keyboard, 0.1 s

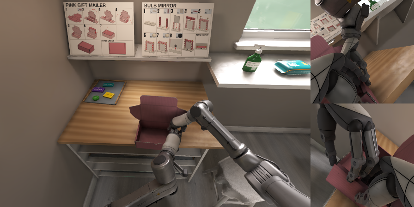R 125 681 434, 0 100 0, -100 0 2, 7, tips 18 45 134, 25 68 135, 6 67 134, -11 65 131. L 110 659 366, 16 88 45, -31 48 -82, 45, tips 14 -20 134, 25 -81 136, 6 -82 134, -11 -81 132. Base. Head 2 45. Camera 1492, 0 70 71, 100 0 0

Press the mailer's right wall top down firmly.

R> x6 L> f4 x2 thumb -1 0 -1
